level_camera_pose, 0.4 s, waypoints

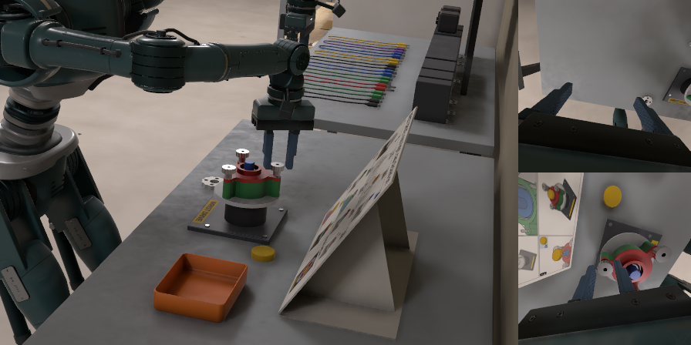R 83 579 1533, -1 100 0, -97 -1 -24, 33. L 125 479 1923, 0 100 0, -27 0 -96, 110. Base. Camera 1540, 3 37 93, 100 -8 0
R521645633499600500403499476033 L531620731500600500473500404110 B500500500

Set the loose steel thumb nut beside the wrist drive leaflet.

R521645633499600500412499547014
